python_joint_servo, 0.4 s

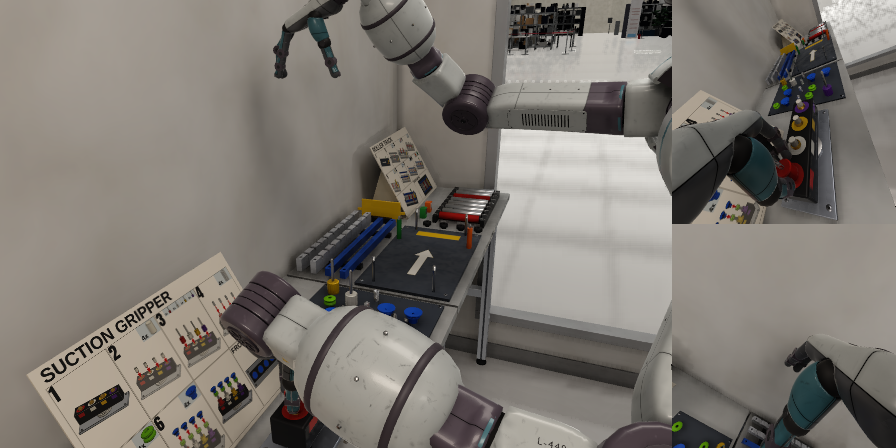R joints 97 11 -34 76 33 -111 31, 838 -54 581, 0 0 -100, 100 0 0, 119, tips 21 -14 152, 30 130 154, 6 130 155. L joints 33 56 -11 93 87 -79 -50, 627 455 115, -1 -1 -100, -50 87 0, 26, tips 20 -35 153, 34 -82 154, 9 -80 154. Torso joints 543. Base. Camera 262 1032 670, 40 -84 -36, -91 -42 -4
right.servo_j([1.689, 0.184, -0.598, 1.321, 0.580, -1.930, 0.548])
right.gripper.move(0.119)
right.move_thumb(0.021, -0.014, 0.152)
right.move_index(0.030, 0.130, 0.154)
right.move_middle(0.006, 0.130, 0.155)
left.servo_j([0.581, 0.979, -0.190, 1.626, 1.523, -1.387, -0.875])
left.gripper.move(0.026)
left.move_thumb(0.020, -0.035, 0.153)
left.move_index(0.034, -0.082, 0.154)
left.move_middle(0.009, -0.080, 0.154)
torso.move(0.543)
base.move(0.000, 0.000, 0.000)

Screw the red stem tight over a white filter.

right.servo_j([1.690, 0.184, -0.598, 1.320, 0.580, -1.930, 0.549])
left.servo_j([0.371, 0.884, 0.017, 1.885, 0.968, -1.286, -0.026])
left.gripper.move(0.028)
left.move_thumb(0.021, -0.035, 0.153)
left.move_index(0.034, -0.083, 0.154)
left.move_middle(0.009, -0.082, 0.154)
